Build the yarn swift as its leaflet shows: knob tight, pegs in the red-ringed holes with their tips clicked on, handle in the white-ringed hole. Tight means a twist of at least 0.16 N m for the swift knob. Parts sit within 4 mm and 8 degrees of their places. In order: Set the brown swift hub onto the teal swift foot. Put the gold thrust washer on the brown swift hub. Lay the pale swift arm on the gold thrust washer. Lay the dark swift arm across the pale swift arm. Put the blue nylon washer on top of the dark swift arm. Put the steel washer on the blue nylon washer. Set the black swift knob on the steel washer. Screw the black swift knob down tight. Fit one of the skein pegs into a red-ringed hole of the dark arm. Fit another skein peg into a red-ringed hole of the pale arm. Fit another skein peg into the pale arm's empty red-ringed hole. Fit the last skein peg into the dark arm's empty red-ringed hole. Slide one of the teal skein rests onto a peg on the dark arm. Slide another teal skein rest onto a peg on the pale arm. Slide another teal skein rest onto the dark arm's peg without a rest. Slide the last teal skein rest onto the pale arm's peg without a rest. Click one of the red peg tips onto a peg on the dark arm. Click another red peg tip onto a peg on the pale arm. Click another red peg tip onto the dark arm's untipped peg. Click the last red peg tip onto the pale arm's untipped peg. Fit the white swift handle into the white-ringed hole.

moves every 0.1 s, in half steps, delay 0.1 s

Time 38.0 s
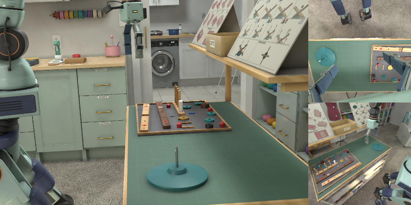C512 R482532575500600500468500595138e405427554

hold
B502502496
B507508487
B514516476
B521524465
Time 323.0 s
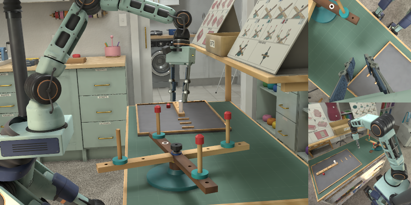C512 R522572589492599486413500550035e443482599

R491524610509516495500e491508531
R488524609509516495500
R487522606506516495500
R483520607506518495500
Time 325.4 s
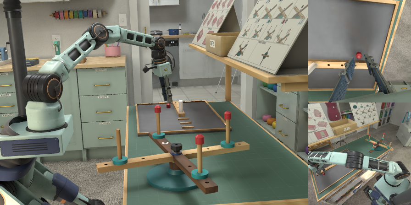C512 R514599708515599507461500592035e439516645

R504524498
R504528498
R503524501
R502518499
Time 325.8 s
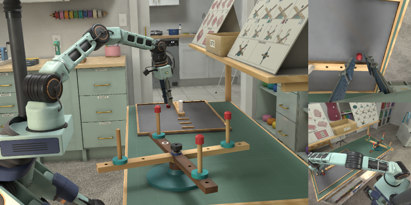C512 R515603707515599507461499592035e439517645

R500516500
hold
hold
hold
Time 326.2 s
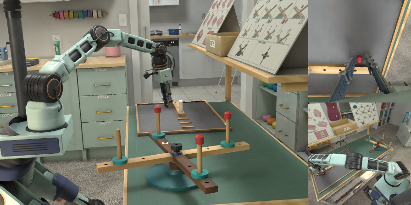C512 R515606707515599507461499592035e440519646

R502500499500500500474
hold
hold
hold
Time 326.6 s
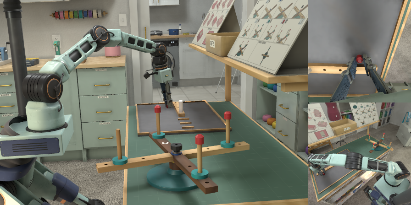C512 R515606707515599507461499592020e440519646

hold
hold
hold
hold
R496484488
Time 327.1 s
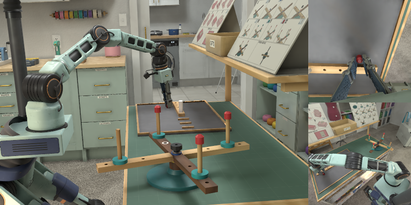C512 R515606707515599507461499592019e440519646

R491466473500502500500e478466493
R483454444500508500500e464438482
R477458415498510501500
R474462401498510501500
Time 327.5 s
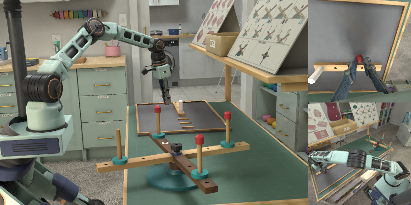C512 R512598696516598507465499594019e433506641

R473468395498512501500
R471474396496512502500
R473476395496512502500
R476478396498512501500
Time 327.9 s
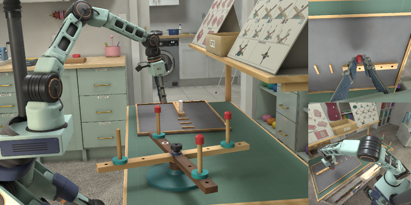C512 R506592673516599505473499596019e425490629

R478478395498510501500e471452447
R477480393498510501500e471456447
R478480395498512501500
R481480393498512501500
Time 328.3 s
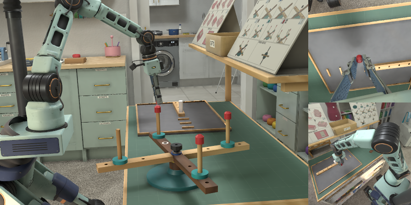C512 R501588650516599504481499598019e418479616

R480480391498510501500
R482480390498510501500
R482480390498510501500
R484482394498510501500
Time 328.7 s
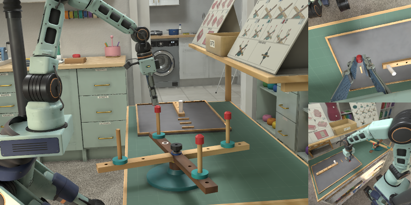C512 R498584629516599503487499599019e415473604

R485482395498510501500
R486480393498510501500
R486480393498510501500
R487482390498510501500
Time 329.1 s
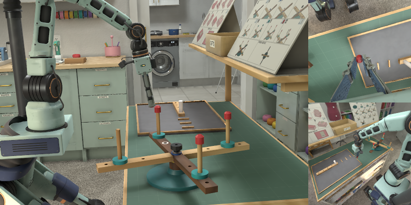C512 R494580606516599502494499600019e410468586

R487482390498510501500
R486480393498510501500e472502411
R486480393497510499500
R486480393497510499500
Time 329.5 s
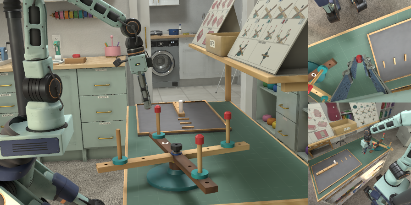C512 R492576583516599501501498600019e405467566

R486480393498510501500
R486480393498510501500e466512452
R485480391498510501500e467514456
R483480392498510501500e468512464
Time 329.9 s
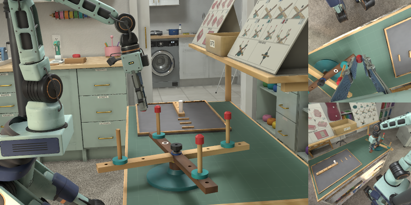C512 R488572557516599500509499600019e395470549

R484480394498510501500e470510473
R483480392497510499500e475510477
R482482390497510499500e480510479
R483484392498510501500e487508480
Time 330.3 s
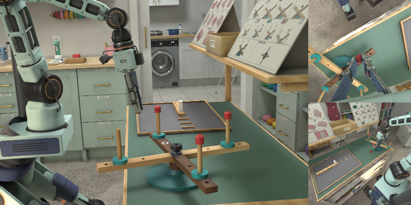C512 R485568534517599499516499599019e389473543

R485484391498510501500e492510479
R483484392498510501500e494512476
R483486392497510499500e496512471
R484488389497510499500
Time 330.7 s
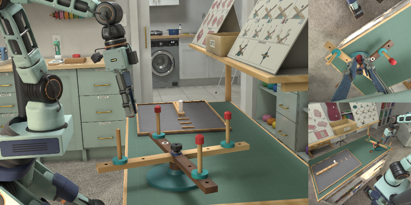C512 R482564510516599497523499597019e388476536

R485492395499510498500
R489494418
R491496444498504501500
R496498471
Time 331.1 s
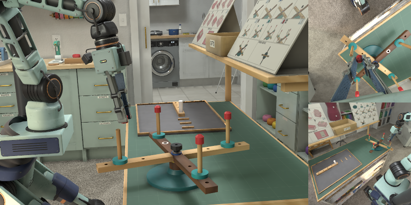C512 R479563493517598497528498596019e388479530

R500500491
hold
hold
hold
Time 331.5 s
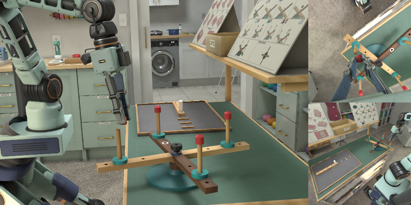C512 R479563490516599496529499596019e388480529

R486504494
R474508489
R479508490
R494510496
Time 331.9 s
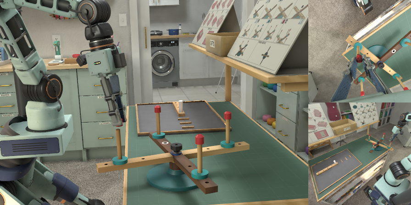C512 R476564489517599496529499596019e386480529

R500514500
R500516500
R500518500
R500520500
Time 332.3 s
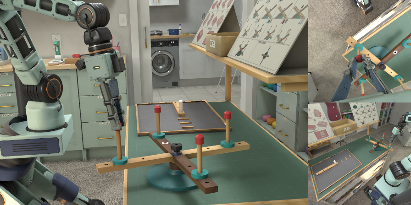C512 R476567489516599496529499596019e386480528

R500518500
R500516500
hold
hold
